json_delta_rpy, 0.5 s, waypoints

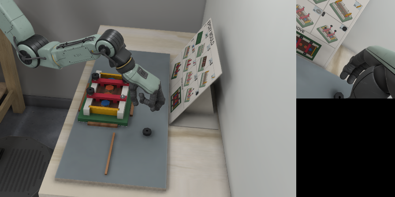R 717 -254 132, -1 1 -100, 98 -22 -1, 44, tips 19 24 149, 31 87 150, 9 88 150, -13 49 80. Base. Camera 681 -1146 892, 4 77 -64, 100 0 7

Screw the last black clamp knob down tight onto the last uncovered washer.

{"arm": {"position": {"x": 14.1, "y": -37.5, "z": -52.7}, "rotation": {"roll": -0.3, "pitch": -0.3, "yaw": 5.7}, "grip": 0.39, "thumb": {"thumb_x": 0.2, "thumb_y": 0.1, "thumb_z": 0.0}, "index": {"index_x": 0.1, "index_y": 0.8, "index_z": 0.0}, "middle": {"middle_x": 0.2, "middle_y": 0.3, "middle_z": 0.0}, "ring": {"ring_x": 0.0, "ring_y": 0.0, "ring_z": 0.1}}, "base": {"forward": -0.1, "left": 0.0, "turn_left": 0.0}}
